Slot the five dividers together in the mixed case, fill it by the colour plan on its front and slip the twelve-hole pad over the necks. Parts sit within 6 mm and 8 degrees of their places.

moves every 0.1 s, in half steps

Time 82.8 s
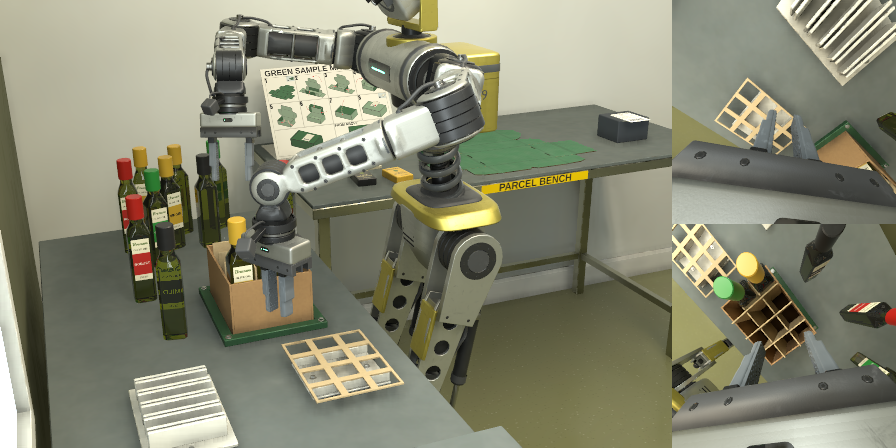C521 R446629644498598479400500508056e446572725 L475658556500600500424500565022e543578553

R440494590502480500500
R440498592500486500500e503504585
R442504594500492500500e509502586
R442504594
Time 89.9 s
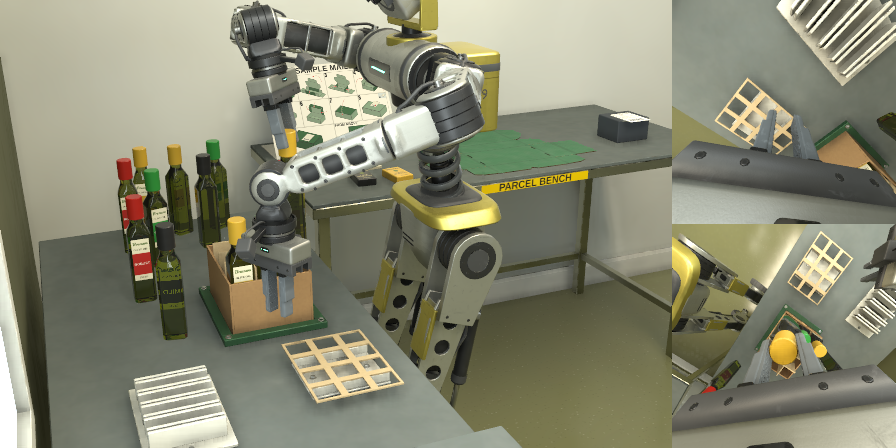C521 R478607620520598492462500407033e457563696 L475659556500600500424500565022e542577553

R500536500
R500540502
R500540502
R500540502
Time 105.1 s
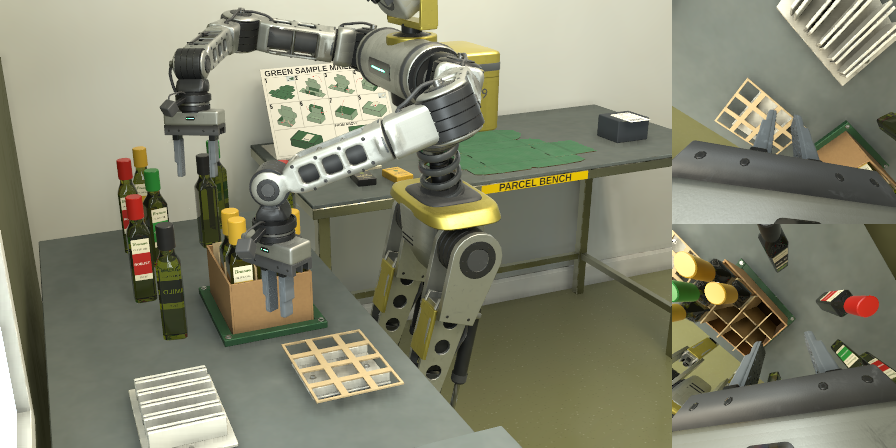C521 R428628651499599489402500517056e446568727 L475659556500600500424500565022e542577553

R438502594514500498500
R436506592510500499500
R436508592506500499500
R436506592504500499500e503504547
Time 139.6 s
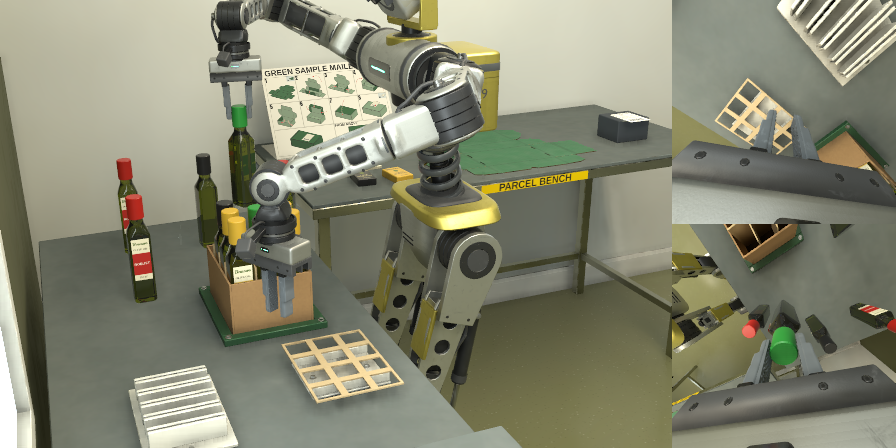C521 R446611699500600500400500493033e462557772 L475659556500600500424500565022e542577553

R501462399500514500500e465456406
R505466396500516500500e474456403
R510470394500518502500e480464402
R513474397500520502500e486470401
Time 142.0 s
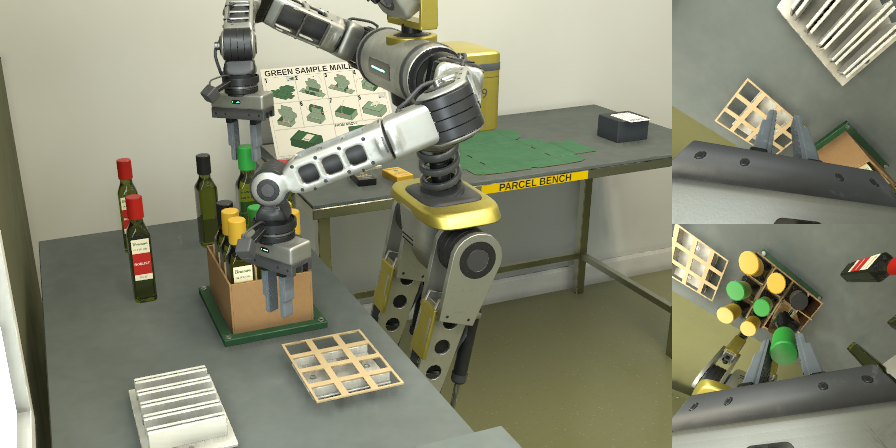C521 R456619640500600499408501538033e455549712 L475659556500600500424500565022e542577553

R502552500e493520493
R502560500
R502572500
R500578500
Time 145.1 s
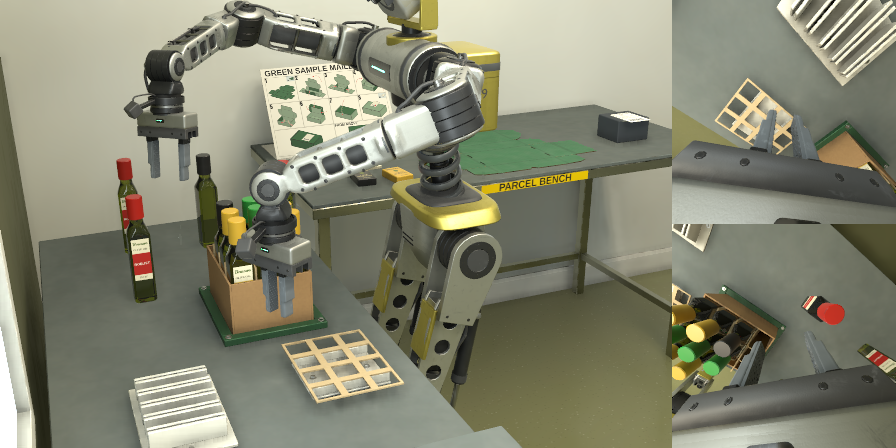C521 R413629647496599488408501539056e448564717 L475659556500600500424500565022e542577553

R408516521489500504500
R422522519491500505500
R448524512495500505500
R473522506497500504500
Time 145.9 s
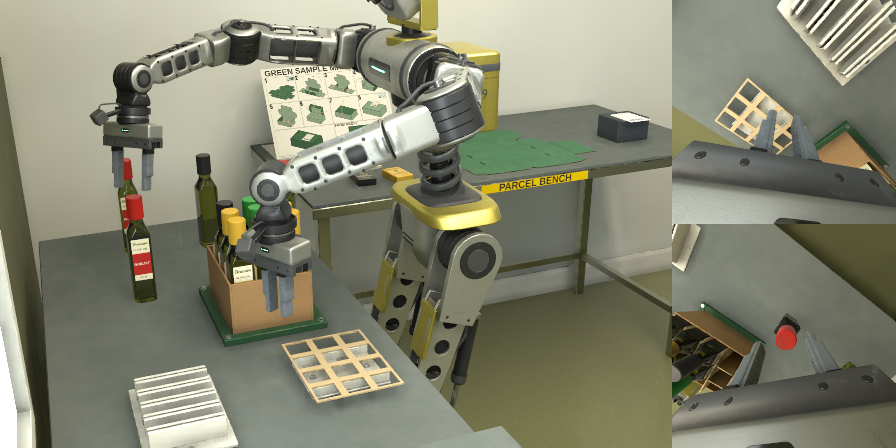C521 R396635651492598481408500538056e447573716 L475659556500600500424500565022e542577553

hold
R498510500
R498522500
R498538500
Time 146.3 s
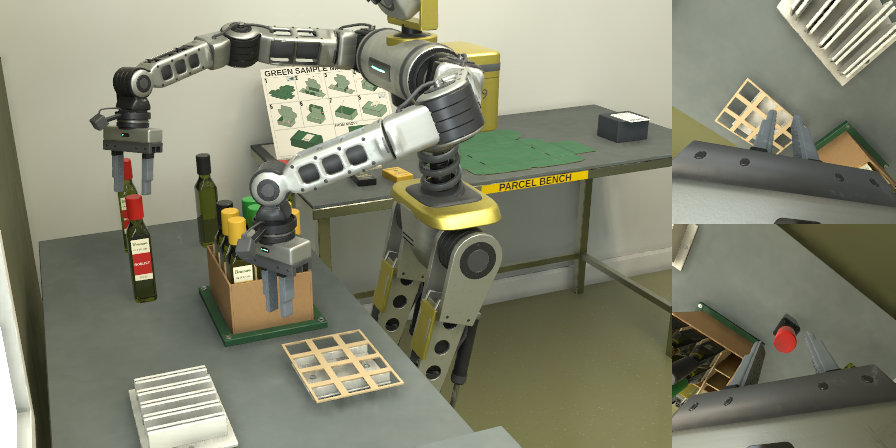C521 R396638651492598481408500538056e447574715 L475659556500600500424500565022e542577553

R500546500498500502500
R500542500
R500530500500500500500
R500514500
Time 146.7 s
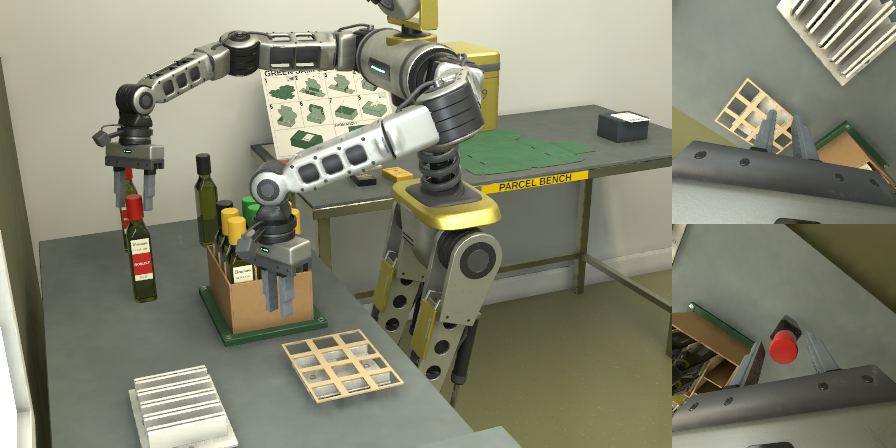C521 R395645651492598480408500538056e446579715 L475659556500600500424500565022e542577553

R500504500
hold
hold
R500500500500500500460
R500500500500500500460
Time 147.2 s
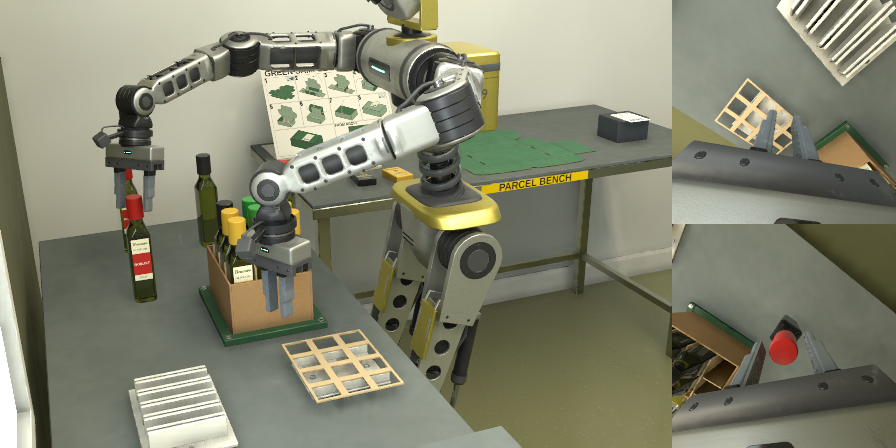C521 R395646651492598481408500538039e446579715 L475659556500600500424500565022e542577553

R500500500500500500460
R500500500500500500490
R500494500500500500490
R500482500500500500490
R502460498e502470502
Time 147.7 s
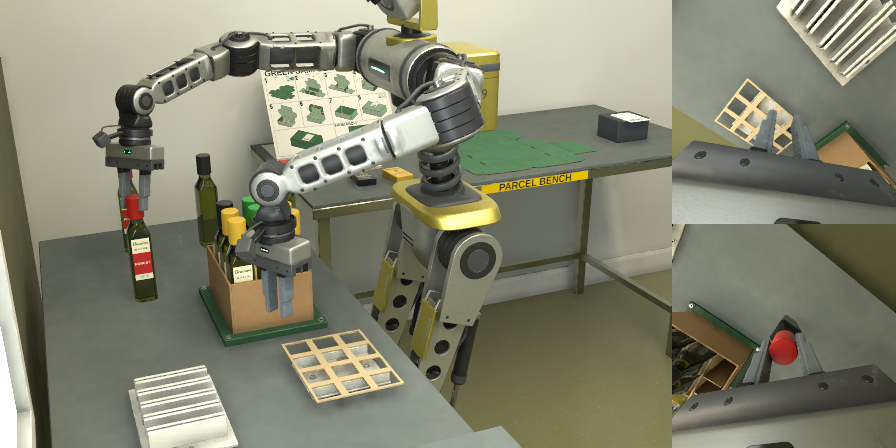C521 R396645651492598481408500538033e446579715 L475659556500600500424500565022e542577553

R508434499
R522414499
R541410498
R555412496
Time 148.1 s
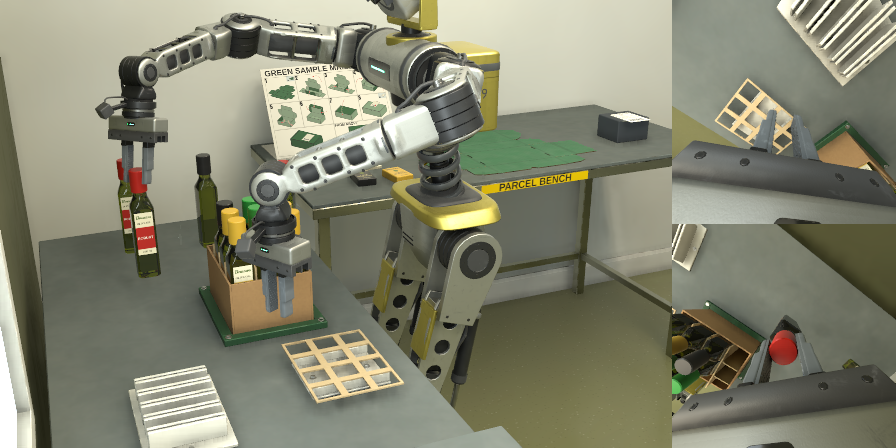C521 R400629650492598481408500538033e447568719 L475659556500600500424500565022e542577553

R565418498e511436534
R571422498
R573426497
R580434494
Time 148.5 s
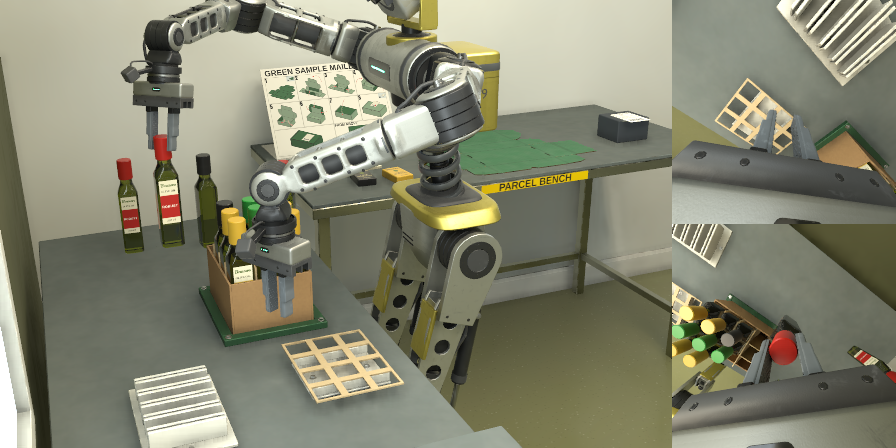C521 R415613650492598481408500538033e450556726 L475659556500600500424500565022e542577553

R586444493
R588456493e518458515
R582470494e519462509
R565484496e514474504
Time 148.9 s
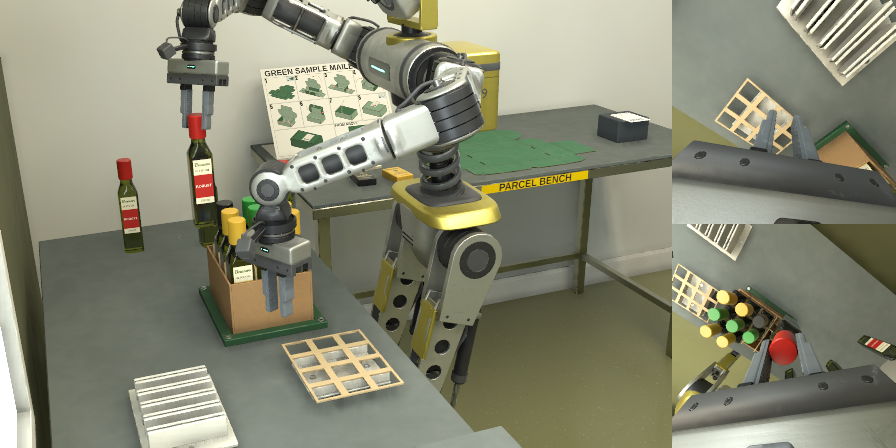C521 R433604648492598481408500538033e453547729 L475659556500600500424500565022e542577553

R541498496e506490501
R521504497e502496500
hold
hold
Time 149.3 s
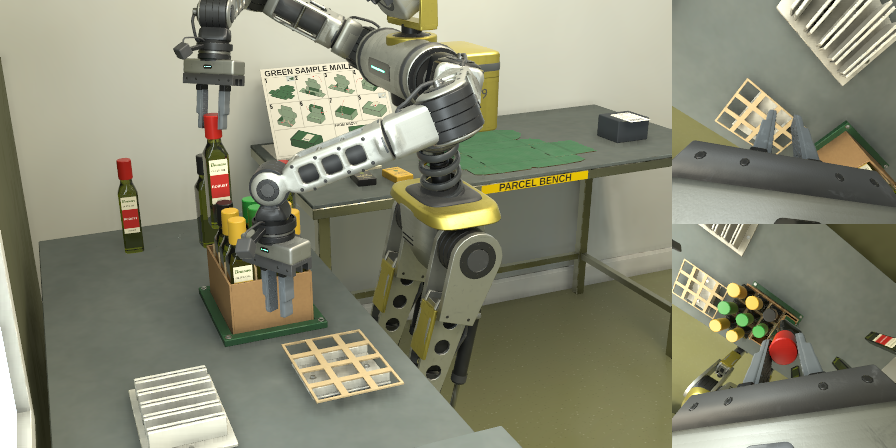C521 R439604648492598481408500538033e454545730 L475659556500600500424500565022e542577553

hold
R498510500
R498522500
R498532502
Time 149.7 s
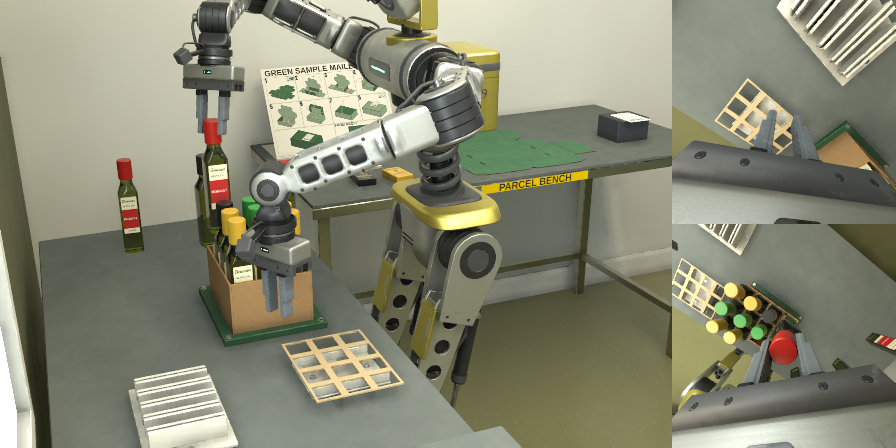C521 R439608648492598480408500538033e454546730 L475659556500600500424500565022e542577553

R500538502
R502540500
R504538501
R504540501e495510495
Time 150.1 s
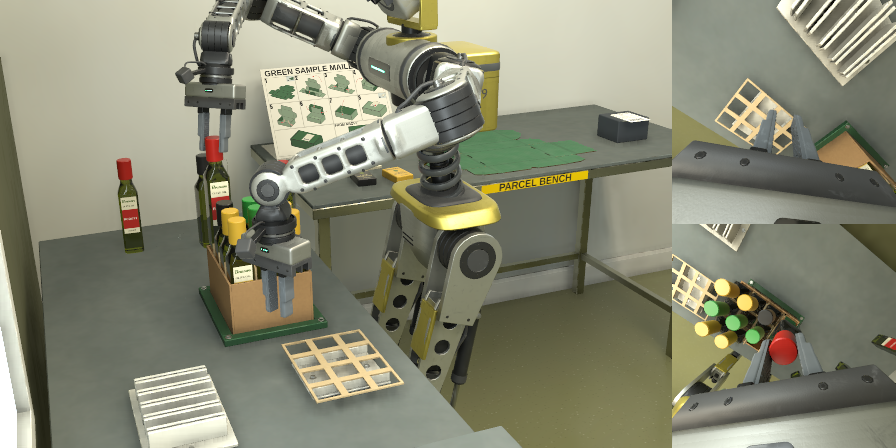C521 R439617648492598480408500538033e452550729 L475659556500600500424500565022e542577553

R502544500e495512493
R500552500e491520491
R502562500e489526490
R502572500e490530488
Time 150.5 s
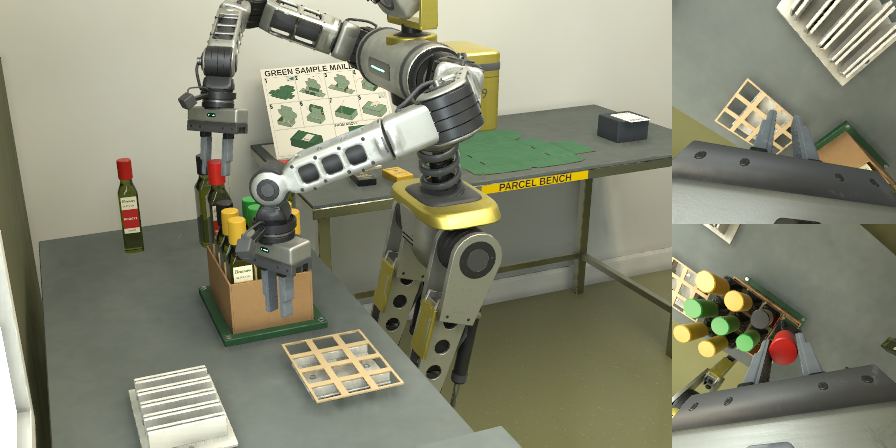C521 R439630648492598480408500538033e450554728 L475659556500600500424500565022e542577553

R502578502e488536484
R500566502e490532486
R500548502e494522489
R500530500
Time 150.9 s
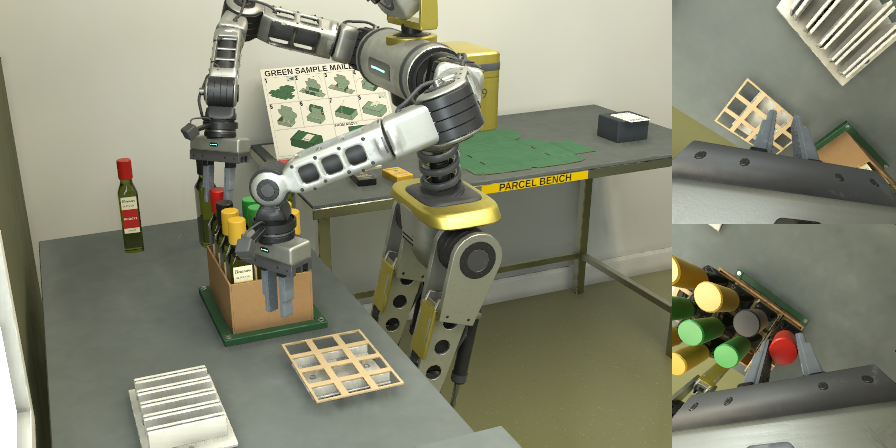C521 R439643648492598480408500538033e448561725 L475659556500600500424500565022e542577553

R502518500
hold
hold
R500498500
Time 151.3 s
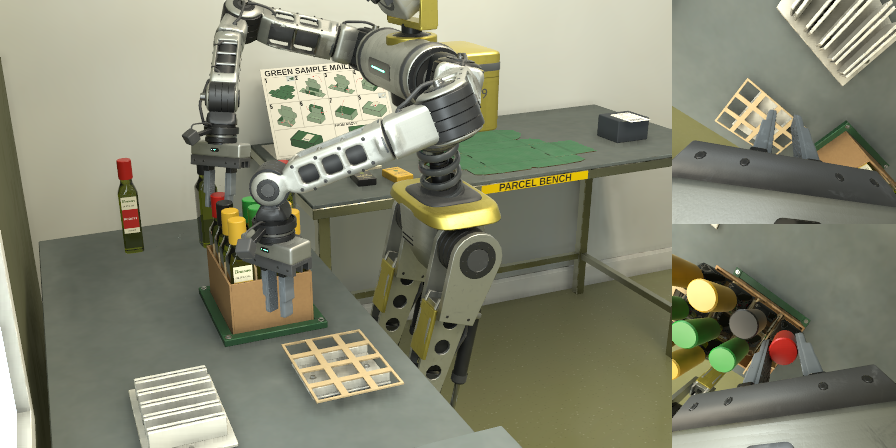C521 R439645648492598480408500538033e448562724 L475659556500600500424500565022e542577553

hold
R500500500500500500523
hold
hold
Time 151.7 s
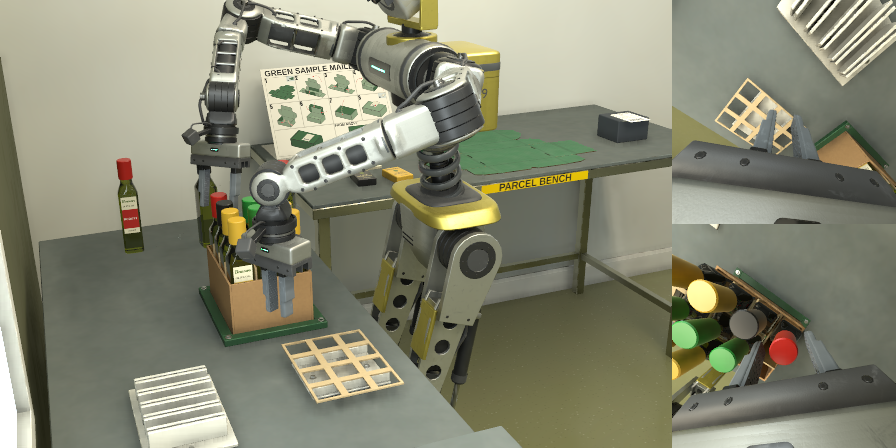C521 R439645648492598480408500538056e448562724 L475659556500600500424500565022e542577553

hold
hold
R500488500
R500472500
R500454502
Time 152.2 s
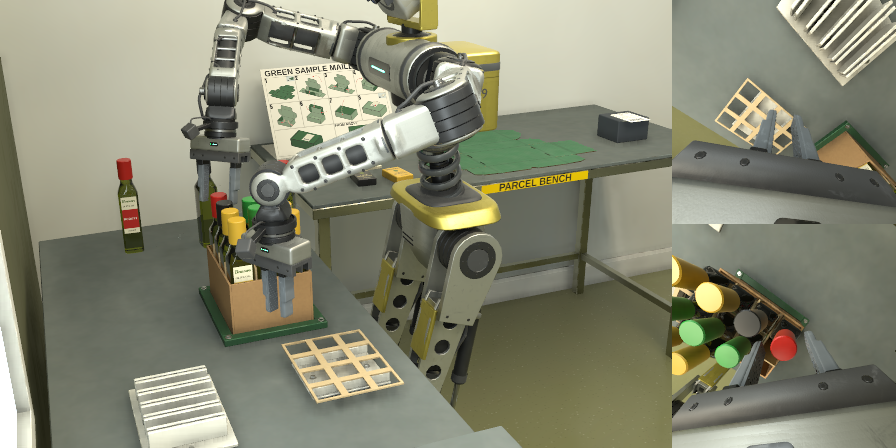C521 R439641648492598480408500538056e448561725 L475659556500600500424500565022e542577553

R499446508502500498500
R492446529504498499500
R484454556509496497500e507474546
R476462581511494496500e509478562
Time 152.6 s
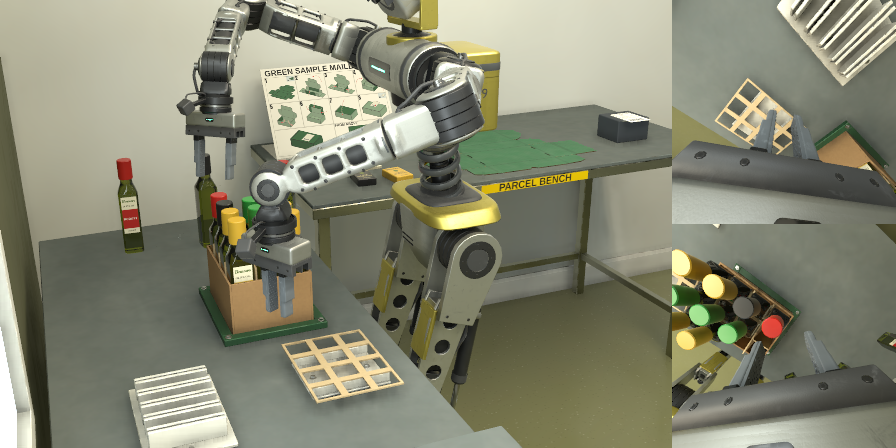C521 R437630656493599484407500536056e449556732 L475659556500600500424500565022e542577553

R471468597511494496500e511486574
R468476606511496496500e512496581
R468484608511496496500e515502579
R468496608509496497500e517506577
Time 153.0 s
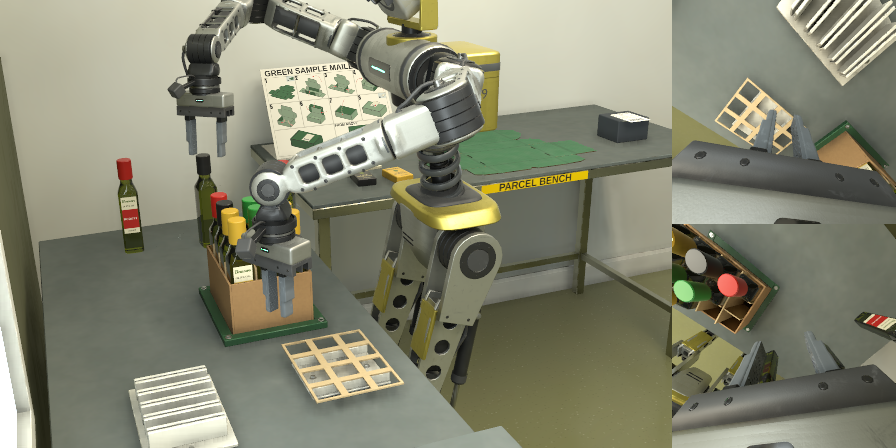C521 R430625679497600491406500533056e452554749 L475659556500600500424500565022e542577553

R470506609509496497500e519512576
R474510609507498497500e523516574
R476512610506498499500
R478512610506498499500
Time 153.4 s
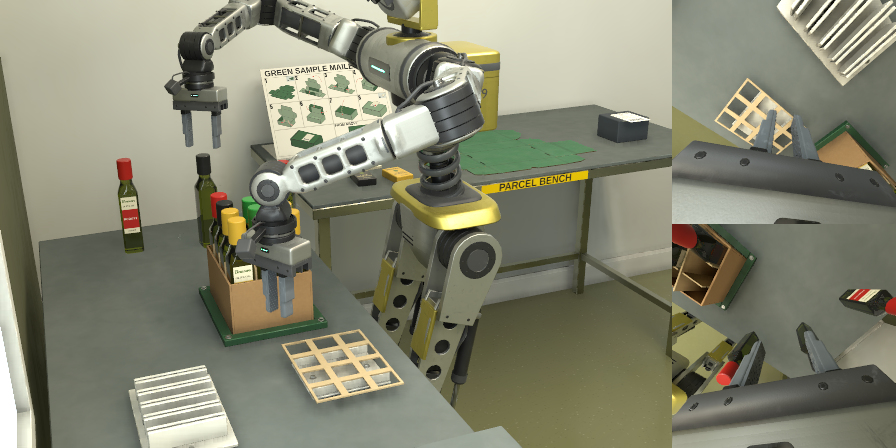C521 R424628703499600496405500531056e457558766 L475659556500600500424500565022e542577553

R480514608506498499500
R481520600504498499500
R483526588504498499500
R489526561504500499500
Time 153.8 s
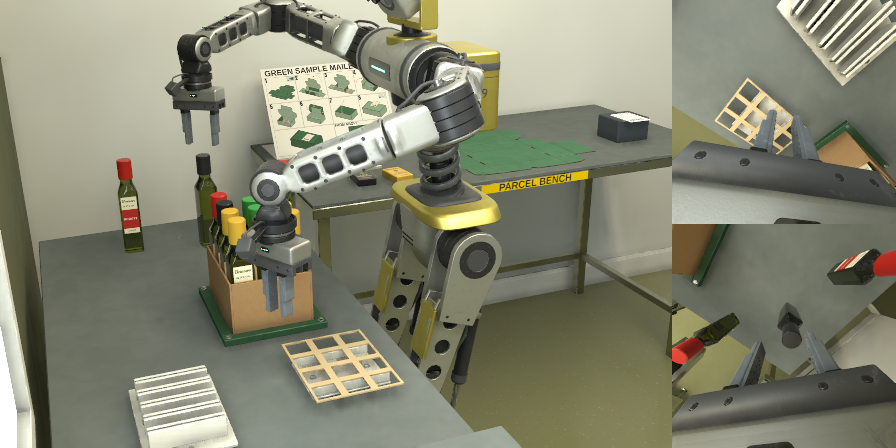C521 R420632723500600499405500530056e464564779 L475659556500600500424500565022e542577553

R495524534
R498514512502500500500
hold
hold
R500500500
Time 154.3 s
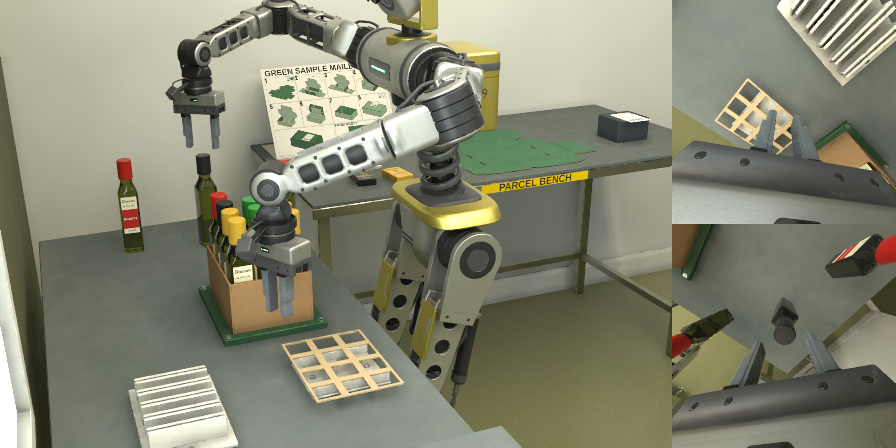C521 R420635726500600500405500530056e465566781 L475659556500600500424500565022e542577553

hold
R500506500
R498516500
R498530498
R498544498
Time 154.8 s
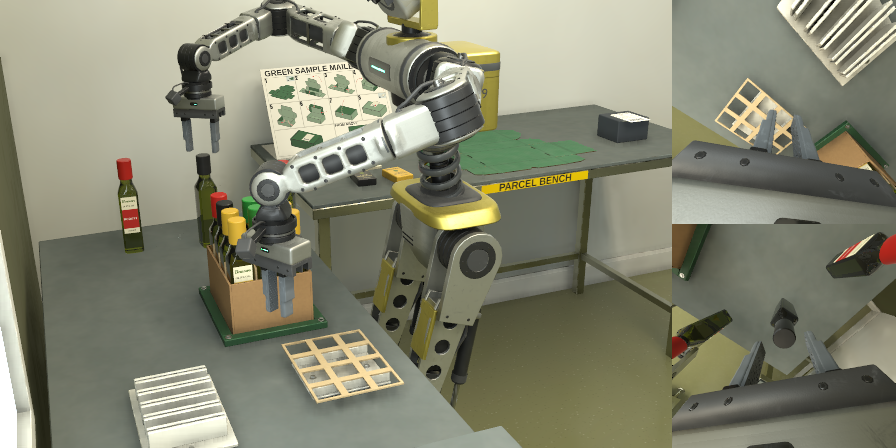C521 R420638726500600500405500530056e464567780 L475659556500600500424500565022e542577553

R498546500
R500536500
R500522500
hold
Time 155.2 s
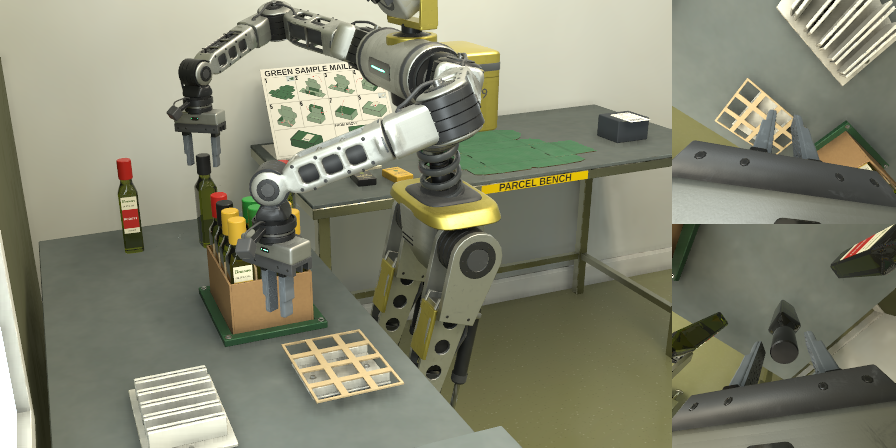C521 R420646726500600500405500530056e463570780 L475659556500600500424500565022e542577553

hold
hold
R500500500500500500460
R500500500500500500460
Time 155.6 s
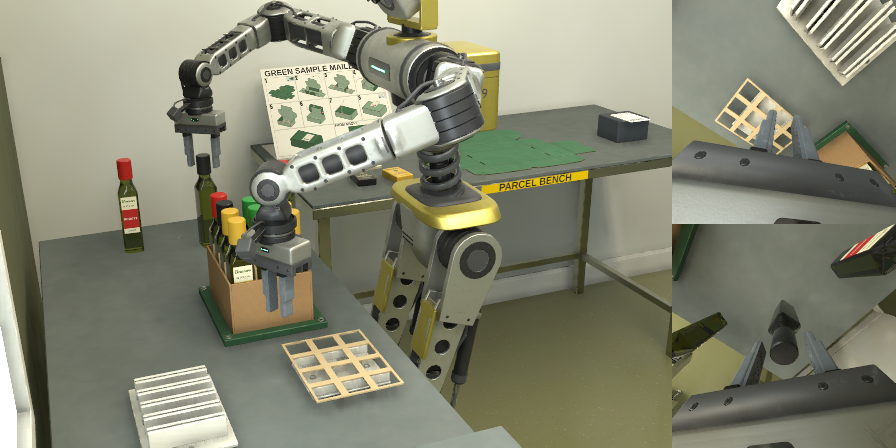C521 R420646726500600500405500530039e463570780 L475659556500600500424500565022e542577553

R500500500500500500460
R500500500500500500490
R500494500500500500490
R500482500500500500490
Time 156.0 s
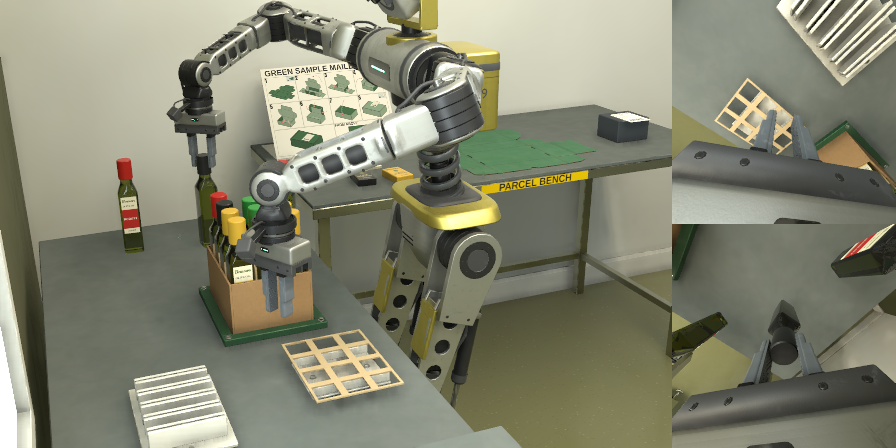C521 R420646726500600500405500530033e463570780 L475659556500600500424500565022e542577553

R503468494
R509460483
R517452466
R530446446
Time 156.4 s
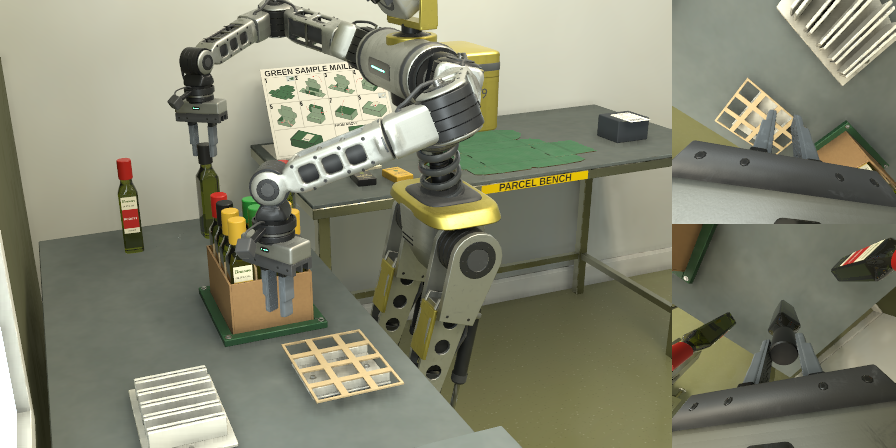C521 R422637721500600500405500530033e463568779 L475659556500600500424500565022e542577553

R540442433
R545442426500502500500e483464463
R546444422e482460455
R546446420e483460451
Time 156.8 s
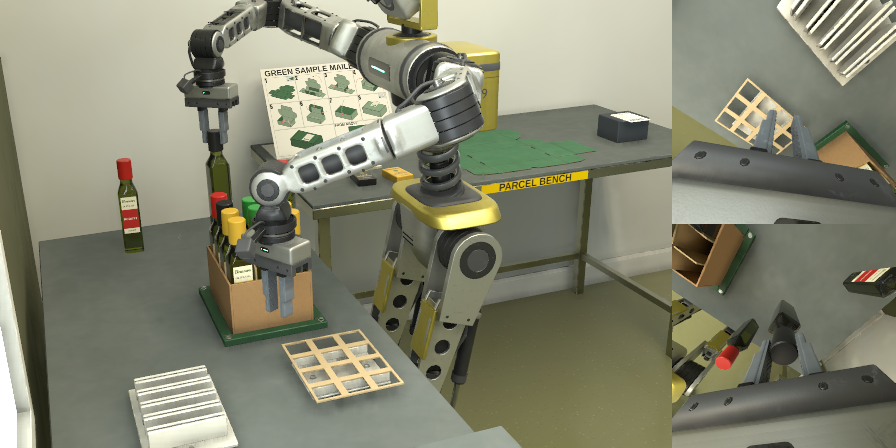C521 R432626705500600500405500531033e460560772 L475659556500600500424500565022e542577553

R546446422e484462447
R548446422e486460443
R548448422500502500500e487462437
R548448422e491462436
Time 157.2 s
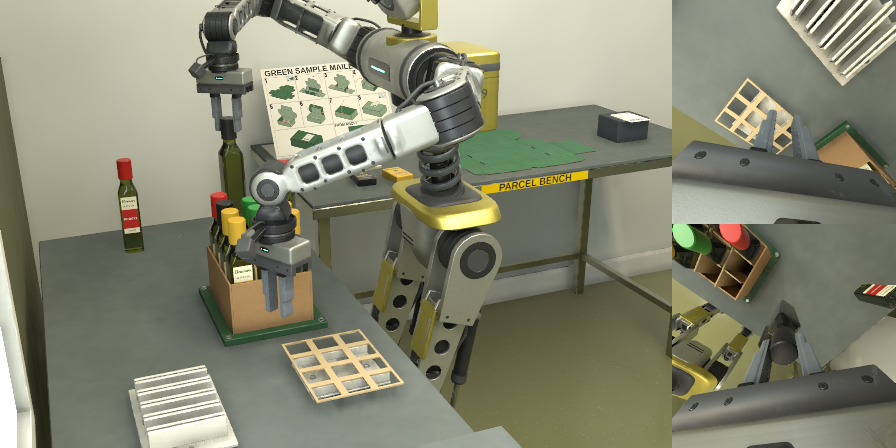C521 R441616690500600501405500531033e457552759 L475659556500600500424500565022e542577553

R550448422500504500500e496460435
R552448423498504502500e500460433
R554452423498506502500e504462432
R556458423498506500500e509464428
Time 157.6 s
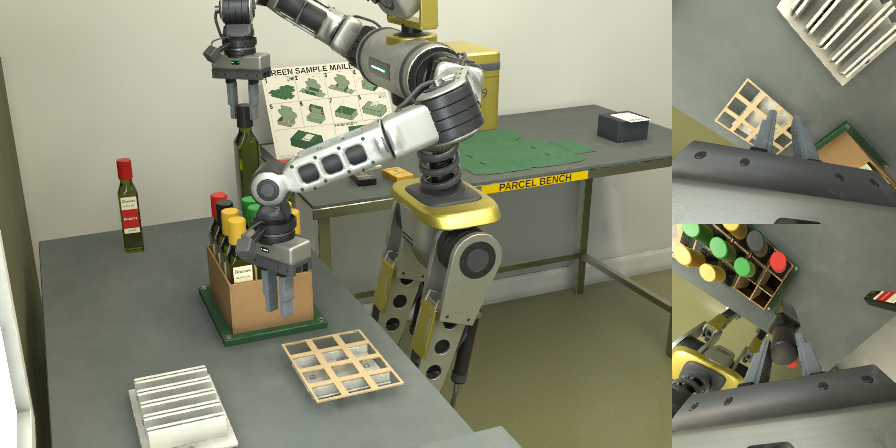C521 R454604671500600500406500535033e456544745 L475659556500600500424500565022e542577553

R556468419500506500500e510470421
R553480413e511478413
R547492412500504500500e511486413
R540502419498502500500e512494419
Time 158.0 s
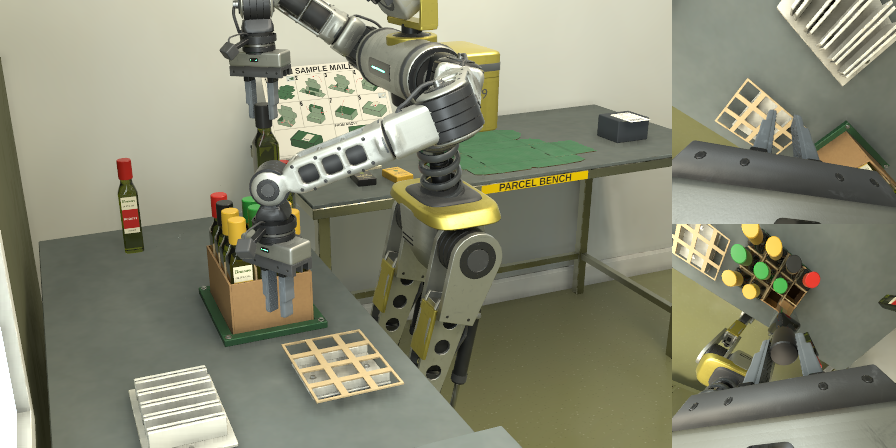C521 R465601652500600500408500538033e459539726 L475658556500600500424500565022e542577553

R529510438e509500437
R518514462
R509512483
hold
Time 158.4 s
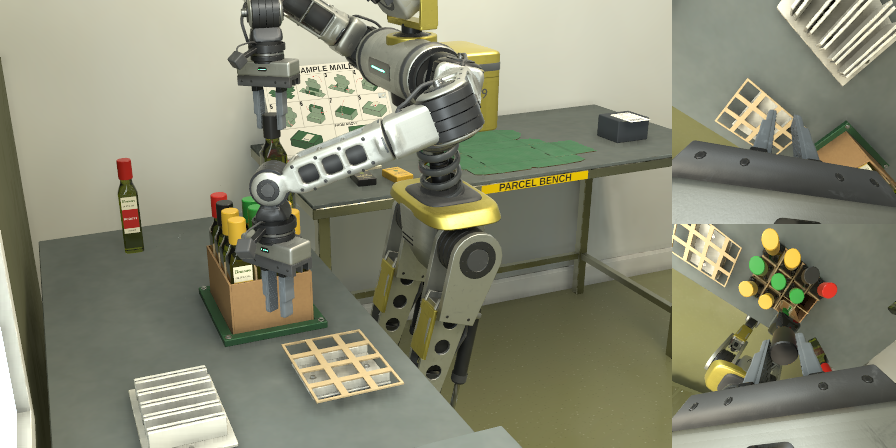C521 R468604645500600499408500538033e460539717 L475659556500600500424500565022e542577553

hold
hold
R498510500
R498522500500498502500
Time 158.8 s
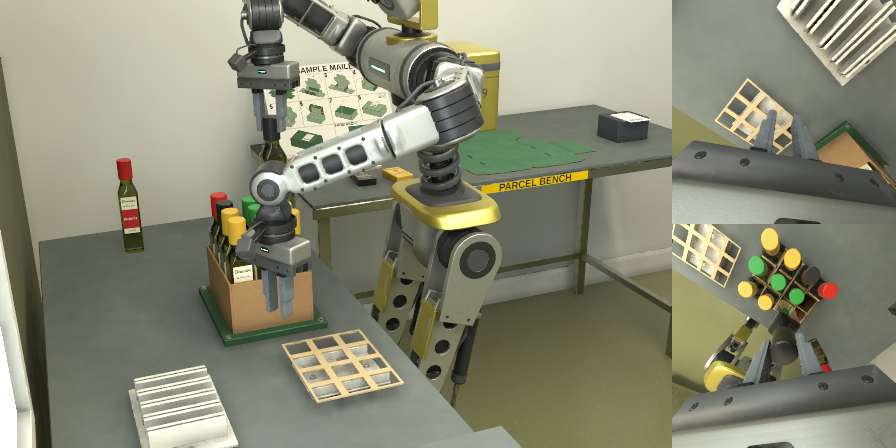C521 R468606645500600499407500538033e459540716 L475659556500600500424500565022e542577553

R500532502
R502536502
R502540500
R500540500e495512491
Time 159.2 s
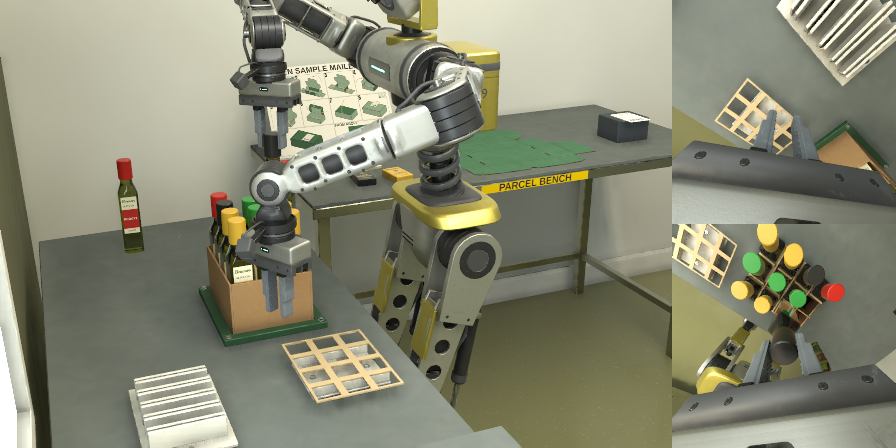C521 R468615645499600499407500537033e458543715 L475659556500600500424500565022e542577553

R500540500e495512491
R500542500e494516489
R500552500e492520487
R502562500e490526484
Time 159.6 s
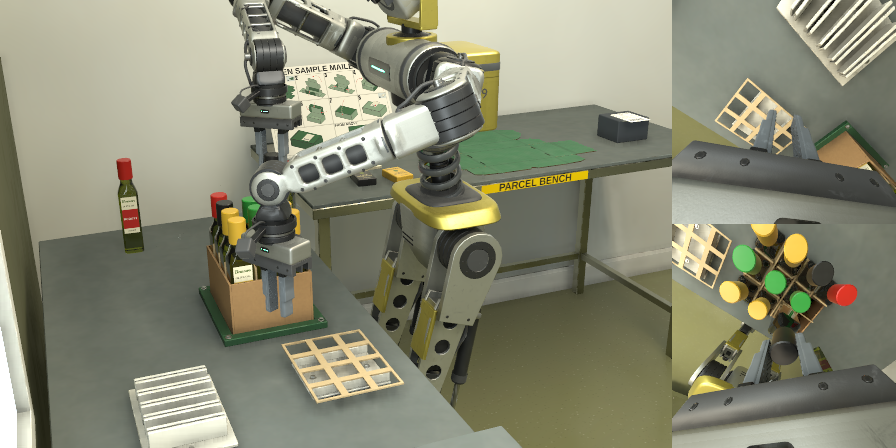C521 R468626645499600499407500537033e456547713 L475659556500600500424500565022e542577553

R502572500e491532480
R500578500e489538478
R500566500e493530479
R500548500
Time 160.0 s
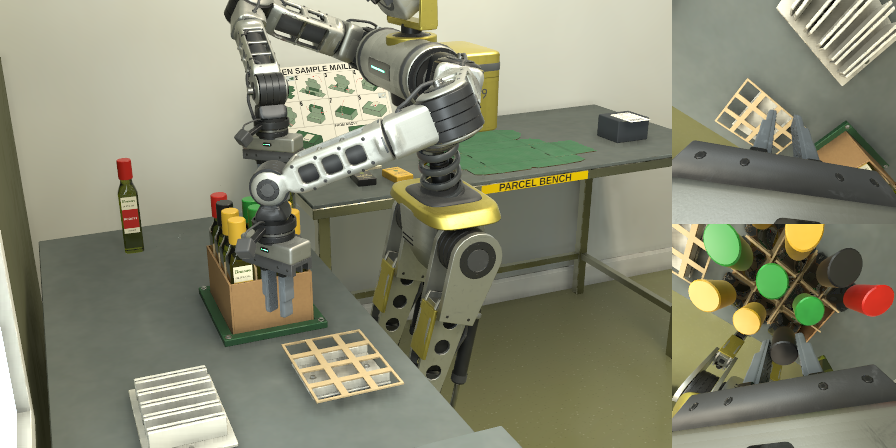C521 R468641645499600499407500537033e454554709 L475659556500600500424500565022e542577553

R500530500
R502518500
R500506502
hold
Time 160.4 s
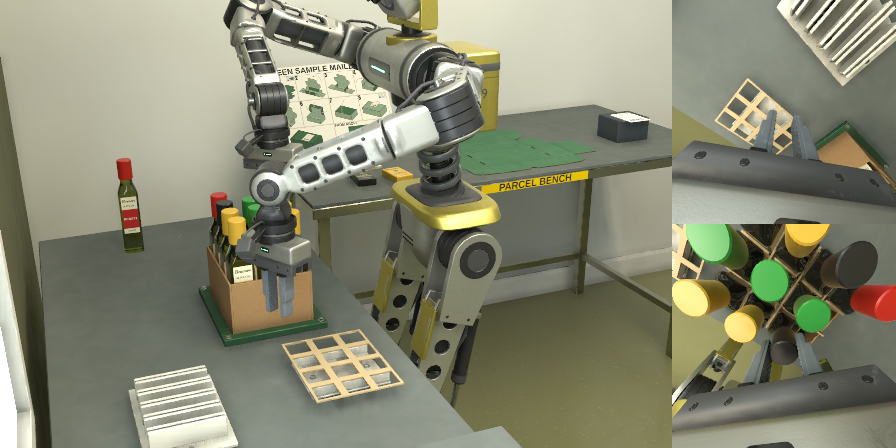C521 R468645645499600499407500537033e453556707 L475659556500600500424500565022e542577553

hold
hold
R500502500502500500523
hold
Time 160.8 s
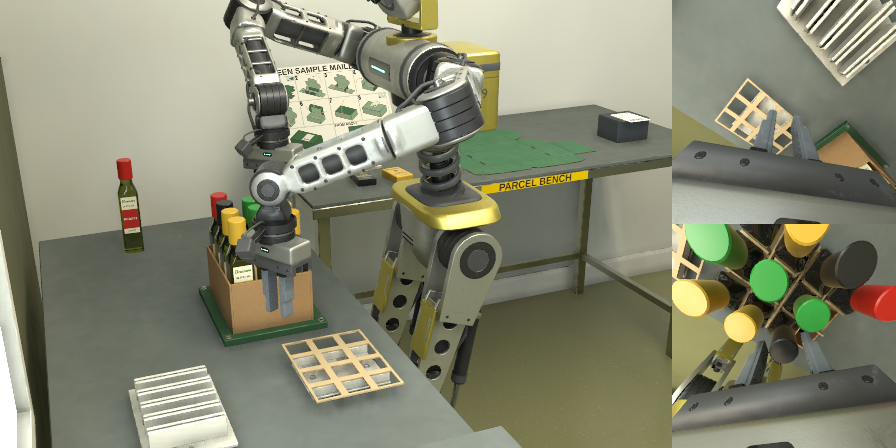C521 R468645645499600499407500537056e453556707 L475659556500600500424500565022e542577553

hold
hold
R500498500
R500486500
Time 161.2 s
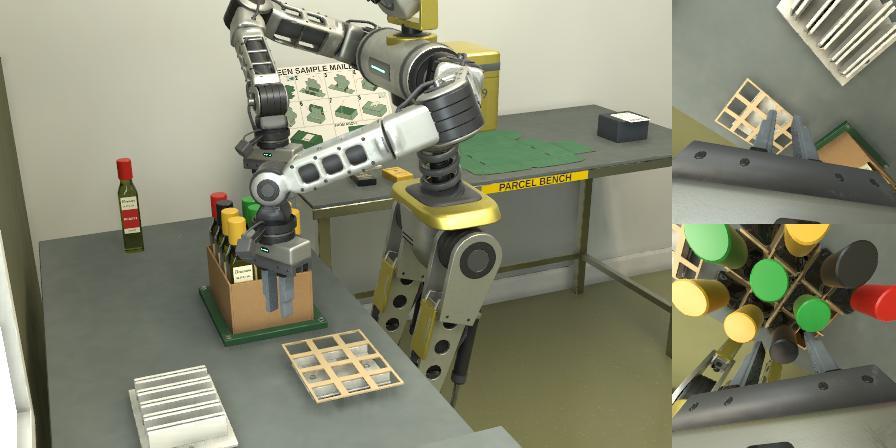C521 R468645645499600500407500537056e453557707 L475659556500600500424500565022e542577553

R500472500
R502456502
R501444506500504498500
R502440527505516497500e507462533
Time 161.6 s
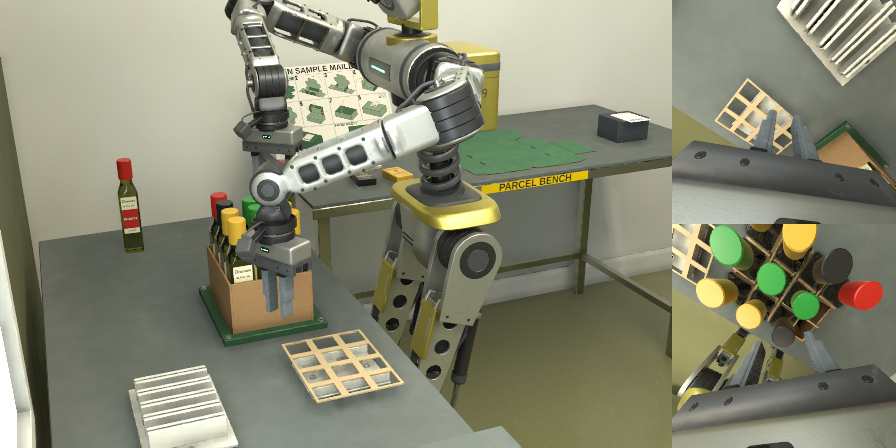C521 R468635646500600500408500540056e454553710 L475659556500600500424500565022e542577553

R502442553507526493500e507460548
R503448577509530491500e504462569
R502454593509530493500
R499468603507524495500
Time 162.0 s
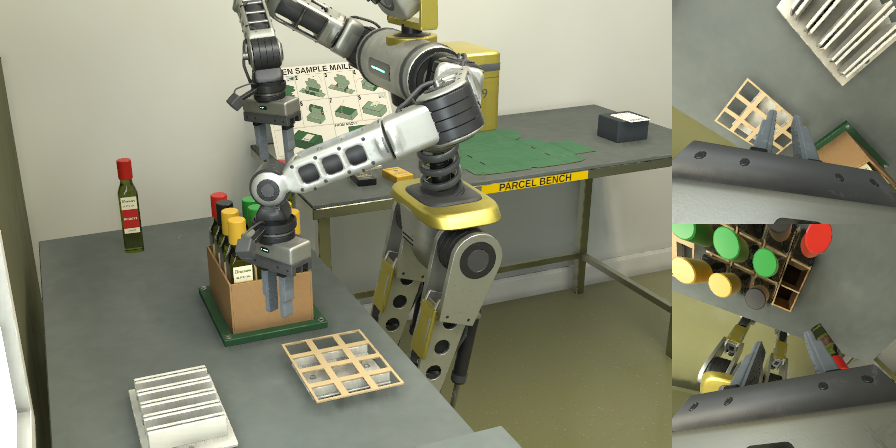C521 R469624663505600505419501558056e455544725 L475659556500600500424500565022e542577553

R494482606505516495500
R492498610505512497500e509498602
R494510608507512497500e514504599
R498520607507518495500e516514595
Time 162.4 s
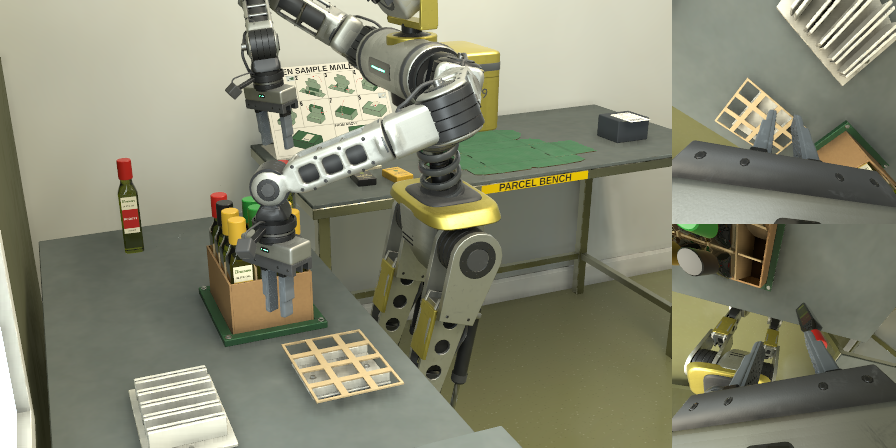C521 R468624687509599508425502567056e457544747 L475659556500600500424500565022e542577553

R501528605509524493500
R504536596509526493500
R506540580509526493500e510550572
R505536551507520495500e501556551
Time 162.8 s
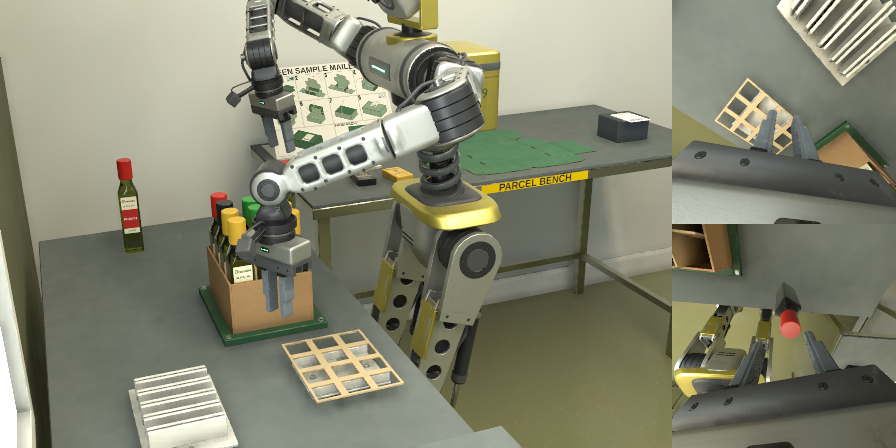C521 R469632706516598511440501580056e460551766 L475659556500600500424500565022e542577553

R500528526505512497500e496544526
R499514510e497522508
R500504502502502500500e498510502
hold
